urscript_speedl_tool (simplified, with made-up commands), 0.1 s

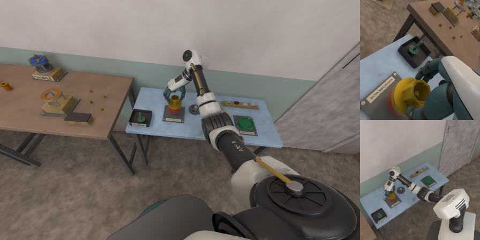R 14 529 538, 0 100 0, -98 0 -20, 53, tips 15 13 125, 24 80 126, 6 81 126, -10 40 66, -22 39 60. Base. Head -30 45. Camera 655, 6 80 60, 100 -8 0

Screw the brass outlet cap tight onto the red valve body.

speedl(in_tool([0.005, -0.001, 0.005, 0.03, 0.01, -1.19]), a=5)
rq_move(116)
set_thumb([0.000, 0.000, 0.000])
set_index([0.000, 0.000, 0.000])
set_middle([0.000, 0.000, 0.000])
set_ring([0.000, 0.000, 0.000])
set_little([0.000, 0.000, 0.000])
set_base([0.000, 0.000, 0.00])
set_head([0.00, 0.00])
